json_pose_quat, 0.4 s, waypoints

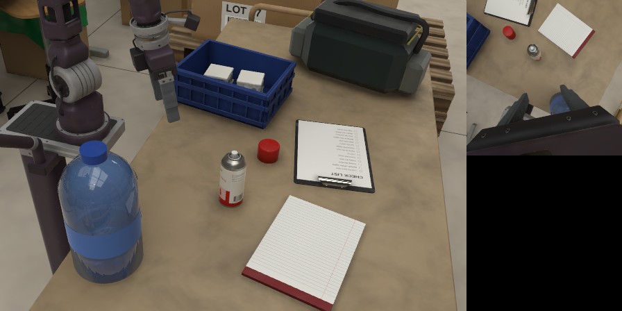R 338 -38 348, 13 9 -99, 62 -79 0, 77. Camera 657 -841 905, -16 77 -62, 96 26 6
{"arm": {"position": [0.338, -0.038, 0.348], "rotation": [0.023, -0.943, -0.325, -0.075], "gripper": 0.077}}

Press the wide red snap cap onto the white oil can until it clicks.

{"arm": {"position": [0.395, 0.059, 0.308], "rotation": [0.074, -0.871, -0.468, -0.132], "gripper": 0.083}}
